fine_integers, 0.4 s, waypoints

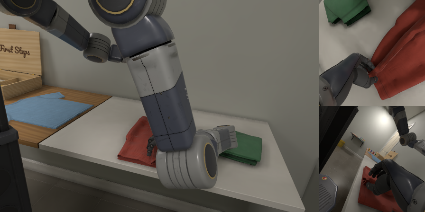R 307 -121 37, -22 51 -83, -31 77 56, 23, tips 15 28 124, 22 66 126, 4 67 126, -14 72 124, -30 73 111. L 543 38 41, -21 52 -83, -31 77 56, 25, tips 16 -28 125, 21 -67 127, 5 -69 126, -14 -72 124, -29 -73 111. Base. Camera -186 -479 462, 75 54 -37, 61 -79 7
30744,-12101,3682,5478,-28443,-8616,2323,1470,2838,12380,2163,6583,12597,424,6741,12636,-1381,7215,12351,-2952,7275,11092,54279,3793,4125,5460,-28503,-8715,2465,1555,-2836,12493,2135,-6662,12685,501,-6942,12630,-1381,-7211,12352,-2936,-7301,11096,0,0,0

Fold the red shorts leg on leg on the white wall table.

30725,-12153,4011,5477,-28445,-8614,5148,1496,1366,12435,2063,7983,12497,423,7900,12550,-1280,8015,12151,-2752,8175,10892,54240,3633,4432,5449,-28497,-8706,5056,1455,-1336,12393,2119,-7963,12580,401,-8042,12530,-1281,-8011,12152,-2709,-8218,10936,-16,-1,1
